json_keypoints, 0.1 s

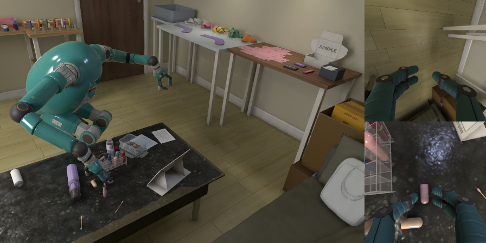R 426 -534 451, 36 24 -90, 71 -69 11, 27, tips 0 -23 145, 12 22 147, -12 22 146. L 560 414 575, 47 19 -86, 67 56 48, 27, tips 0 23 145, 12 -21 146, -12 -21 146. Base. Camera 895 -1522 1438, -9 85 -51, 99 14 6
{"right": {"points": [382.4, -561.8, 559.1, 409.1, -517.1, 448.4, 442.9, -550.1, 453.4], "thumb": [0.0, -22.7, 145.3], "index": [11.5, 21.5, 146.6], "middle": [-11.5, 22.2, 146.4]}, "left": {"points": [503.8, 391.2, 678.5, 575.7, 426.9, 586.2, 544.0, 400.4, 563.4], "thumb": [0.0, 22.9, 145.5], "index": [11.5, -21.4, 146.1], "middle": [-11.5, -21.4, 146.1]}, "base": [0.0, 0.0, 0.000]}

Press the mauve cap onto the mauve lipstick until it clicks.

{"right": {"points": [382.2, -561.7, 545.9, 409.0, -517.1, 435.2, 442.5, -549.9, 440.2], "thumb": [0.0, -22.3, 145.3], "index": [11.5, 21.6, 146.5], "middle": [-11.5, 21.6, 146.3]}, "left": {"points": [503.8, 391.1, 678.5, 575.9, 427.0, 586.4, 543.8, 400.2, 563.2], "thumb": [0.0, 23.6, 144.9], "index": [11.5, -21.7, 146.2], "middle": [-11.5, -21.7, 146.2]}, "base": [0.1, 0.0, 0.000]}
